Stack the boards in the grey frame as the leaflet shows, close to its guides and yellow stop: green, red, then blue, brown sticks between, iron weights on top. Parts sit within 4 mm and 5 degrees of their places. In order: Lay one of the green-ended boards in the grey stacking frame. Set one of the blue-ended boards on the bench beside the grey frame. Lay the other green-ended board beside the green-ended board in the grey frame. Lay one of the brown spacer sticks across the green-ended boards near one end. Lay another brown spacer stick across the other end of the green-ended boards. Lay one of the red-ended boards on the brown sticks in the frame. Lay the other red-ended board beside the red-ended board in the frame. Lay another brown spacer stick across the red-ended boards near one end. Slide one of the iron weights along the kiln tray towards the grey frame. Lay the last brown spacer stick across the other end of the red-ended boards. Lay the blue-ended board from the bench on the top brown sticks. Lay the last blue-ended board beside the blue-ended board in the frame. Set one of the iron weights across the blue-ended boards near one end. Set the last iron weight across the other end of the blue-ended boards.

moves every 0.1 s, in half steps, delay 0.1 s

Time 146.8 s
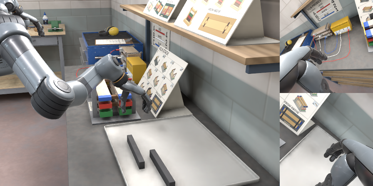C521 R496625524500600499597501526070t517503623i527589625m506590625r484590621e441574433 L355572660500600501432501426096t517513622i529394623m506393625r482393621e270568601

R537526405e466460450
R536526406
R537524405
R536524403
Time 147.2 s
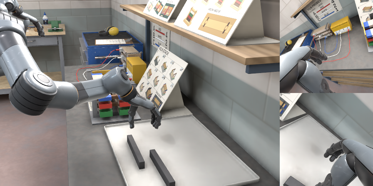C521 R505631503499600500596501527070t517503623i527589625m506590625r484590621e433566422 L355572660500600501432501426096t517513622i529394623m506393625r482393621e270568601

R535524405499500498500
R533524403e480470478
R533522406
R531520413
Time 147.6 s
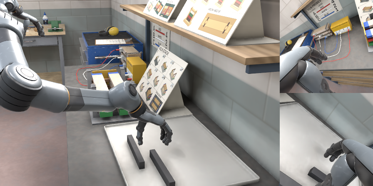C521 R513637479500600499596501527070t517503623i527589625m506590625r484590621e427558415 L355572660500600501432501426096t517513622i529394623m506393625r482393621e270568601

R526516429500500500500
R518510448
R510504474
hold
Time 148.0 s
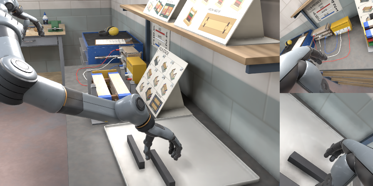C521 R518640465500600500596501527070t517503623i527589625m506590625r484590621e426555413 L355572660500600501432501426096t517513622i529394623m506393625r482393621e270568601

hold
hold
R499504498t500506500i500495500m500494500r500495500
R499506498t500512500i499489500m500489500r501489500
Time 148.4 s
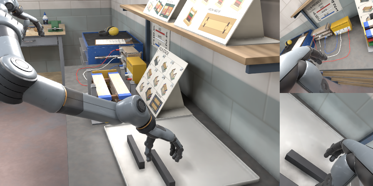C521 R518640465500600499596500527070t517503623i527589625m506590625r484590621e426555414 L355572660500600501432501426096t517513622i529394623m506393625r482393621e270568601

R500506500t500513500i499489500m500488500r501488500
R500506503t500512500i499489500m500488500r501488500
R498506501t500510500i499489500m500489500r501489500
R500504500499498498500t500508500i500495500m500495500r500495500
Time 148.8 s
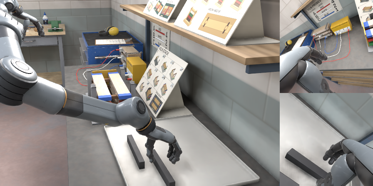C521 R518642465500600499596501527045t517516624i526578625m506577625r485578621e426556414 L355572660500600501432501426096t517513622i529394623m506393625r482393621e270568601

R500506500t500502500i499495500m500495500r500495500
R500508500t500502500m500498500
R500520500i500497500
R500534500t501511498i499492498m500496499
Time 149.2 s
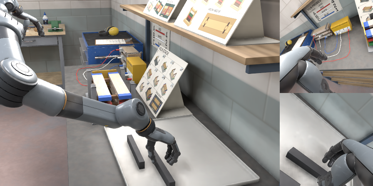C521 R518643465500600499596500528032t517522624i526570625m506570625r485570621e426557414 L355572660500600501432501426096t517513622i529394623m506393625r482393621e270568601

R500534500t500501500i500498500m500499500
R500528500t499500500i500501500
R498516501t499496501m500502500
hold
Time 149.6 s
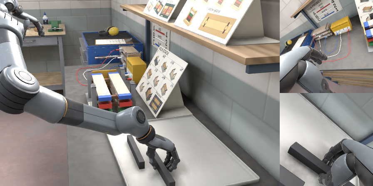C521 R518650465500600499596500528025t517526623i525567625m506568624r485569621e426563416 L355572660500600501432501426096t517513622i529394623m506393625r482393621e270568601

hold
R499502498t500503500i500497500m500497500r500497500
Rt500506500i500495500m500496500r500495500
Rm500496500r500495500
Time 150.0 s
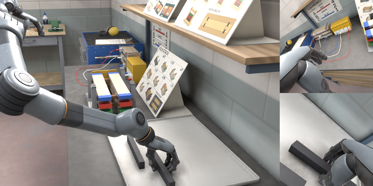C521 R518651465500600499596500528024t517527624i525567625m506567624r486567621e426563416 L355572660500600501432501426096t517513622i529394623m506393625r482393621e270568601

Rt500505500i500495500m500495500r500495500
R500500500t500504500i500500499m500495500r500497500
Rt500504500i500501500m500501500r500500499
Rt501507498i500495499m500499499r500498499
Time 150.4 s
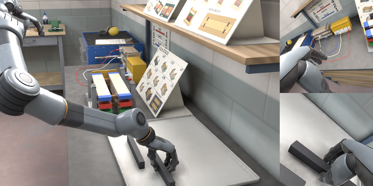C521 R518651465500600499596500528018t517530624i525565625m506564625r486564621e426563416 L355572660500600501432501426096t517513622i529394623m506393625r482393621e270568601

Rt503522492i499486496m500494497r500496499
Rt504534484i498478492m500488495r500495498
R500496500t505537481i498477490m500487495r500494498
R498478501i498477490r501493498
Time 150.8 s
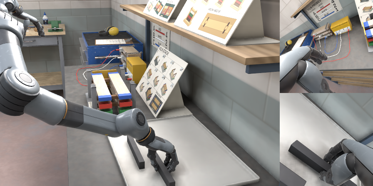C521 R518651465500600499596500528014t517533623i525563625m506564624r486564621e426563416 L355572660500600501432501426096t517513622i529394623m506393625r482393621e270568601

R498456504r500494498
R496424521
R485404539500496500500e509440485
R475406562499488498500e511440489
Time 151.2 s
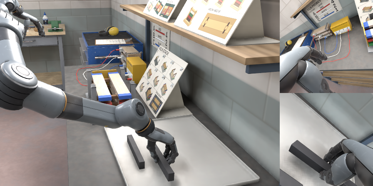C521 R517638469500600499596500529014t517534623i525564625m506564624r486564621e426555413 L355572660500600501432501427096t517513622i529394623m506393625r482393621e270568602

R467422581499482498500e516458498
R465438591500478500500e521470504
R463448595500474500500e527474509
R462454598500472497500e535478516
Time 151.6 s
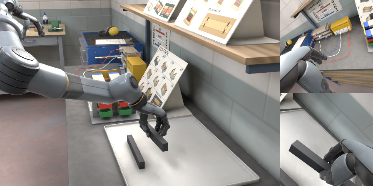C521 R510626485501600498591500542014t517534623i525564625m506564624r486564621e428549413 L355572660500600501432501426096t517513622i529394623m506393625r482393621e270568601

R461456599500472497500e542476521
R461456599499472498500
R459460600499470498500
R459462600502470499500
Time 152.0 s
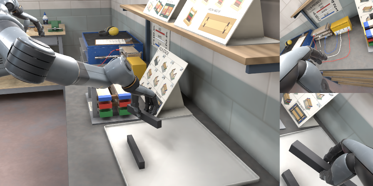C521 R501618510503600497578499563014t517534623i525564625m506564624r486563621e440543419 L355572660500600501432501426096t517513622i529394623m506393625r482393621e270568602

R461462599502472499500
R460464602502472499500
R461466599500472497500
R461468599500472497500e546520553
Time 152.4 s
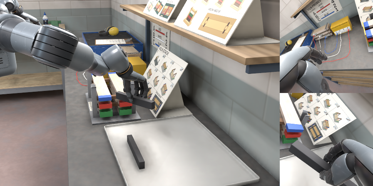C521 R493611532504600498563499578014t517534623i525564625m506564624r486563621e452538430 L355572660500600501432501426096t517513622i529394623m506393625r482393621e270568602

R462470601502472499500
R460474605500472500500
R462474604500472497500
R459476603502470499500
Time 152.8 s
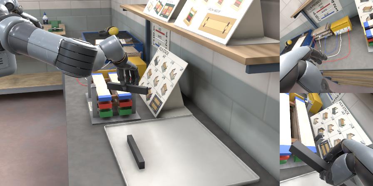C521 R486608552505600498547500588014t517534623i525564625m506564624r486563621e459548439 L355572660500600501432501426096t517513622i529394623m506393625r482393621e270568602

R459476603502470499500
R459478603500472497500
R459480603500472497500
R460482602502472499500
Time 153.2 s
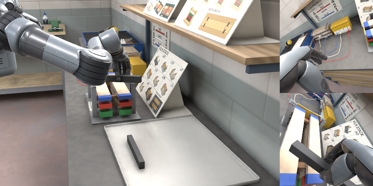C521 R477605575507600498526500596014t517534623i525564625m506564624r486563621e466560459 L355572660500600501432501426096t517513622i529394623m506393625r482393621e270568602

R463484602502472499500
R462486604503472498500
R462488604503472498500
R463488602502472499500
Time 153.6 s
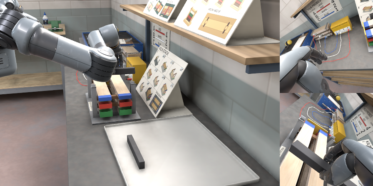C521 R469604598508600500505500600014t517534623i525564625m506564624r486563621e468565482 L355572661500600501432501426096t517513622i529394623m506393625r482393621e270568602

R464488604502472499500
R464490604502474499500
R466492603502476499500
R465492601503480498500
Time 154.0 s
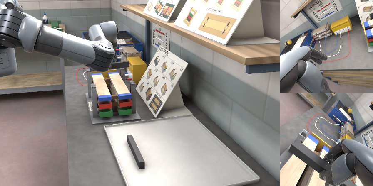C521 R462604621508600500483501599014t517534623i525564625m506564624r486563621e465564505 L355572661500600501432501426096t517513622i529394623m506393625r482393621e270568602

R467494594503486498500
R473492577502492499500
R482492555
R493492526503500500500e481486525
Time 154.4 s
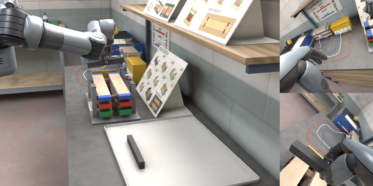C521 R455604642509600501473502596014t517534623i525564625m506564624r486563621e453558529 L355572661500600501432501426096t517513622i529394623m506393625r482393621e270568602

Re497492502
hold
hold
hold
